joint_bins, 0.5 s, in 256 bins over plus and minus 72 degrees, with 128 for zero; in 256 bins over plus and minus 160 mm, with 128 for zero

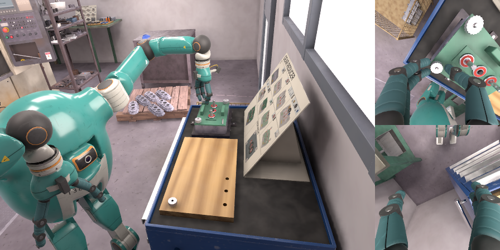R joints 110 68 -55 122 114 -103 -6, 367 -149 1073, 0 0 -100, 0 100 0, 126, tips 0 -75 146, 12 74 147, -12 74 147. L joints 113 135 -86 112 -73 97 -28, 267 552 1039, 0 0 -100, 87 -50 0, 27, tips 0 22 146, 12 -22 147, -12 -21 147. Torso joints 435. Base. Camera 842 -281 1534, -54 66 -52, 80 59 -8

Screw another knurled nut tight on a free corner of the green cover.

127 128 128 128 128 128 128 255 128 128 128 128 128 128 128 128 128 120 128 132 127 130 124 231 54 128 128 128 128 128 128 128 128 128 129 128 128 128
